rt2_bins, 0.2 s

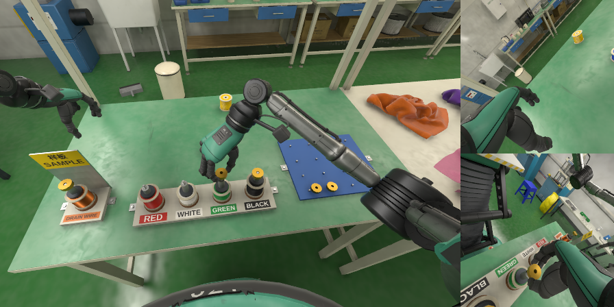R 384 -28 136, 0 0 -100, -42 91 0, 24, tips 15 26 124, 24 65 125, 6 64 125, -10 42 56, -22 42 51. L 585 343 169, 1 0 -100, -96 29 -1, 74, tips 15 -2 125, 23 -91 125, 7 -91 125, -10 -40 66, -22 -39 59. Base. Head -8 49. Camera 95 -10 569, 62 -9 -78, -13 -99 1

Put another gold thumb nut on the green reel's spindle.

0 128 128 126 128 128 128 230 128 128 128 128 128 128 128 128 128 128 128 128 128 128 128 128 128 128 128 128 128 59 128 128 128 128 128 128 128 128 128 128 128 128 128 128 128 128 128 128 128 128
